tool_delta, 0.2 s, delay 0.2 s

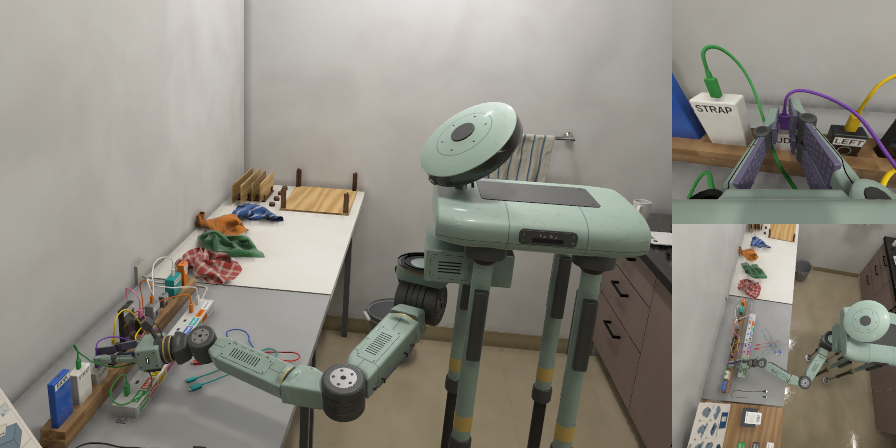R -518 817 1402, -98 19 1, 1 0 100, 11. Base. Camera 1734, 1 31 95, 100 -4 0

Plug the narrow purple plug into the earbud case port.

R503500499500500500489
